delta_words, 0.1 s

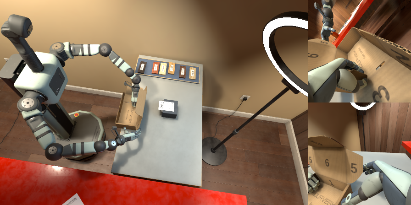R -58 1186 479, 8 57 81, 99 2 -11, 81, tips 13 -10 103, 18 89 104, 3 90 106, -11 90 102. L -62 1306 744, 1 100 -4, 3 4 100, 16, tips 13 -30 103, 18 -56 104, 4 -60 104, -10 -56 102. Base. Camera 2179, 6 86 50, 100 -7 0

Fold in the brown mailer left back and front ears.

R left 35 up 6 away 11 cw 1t500500500i500499500m500500500r500500500 L left 2 down 17 away 3 tipaway 1 tipleft 1 open 4t500502501i500498501m500498501r499499500 B500500500
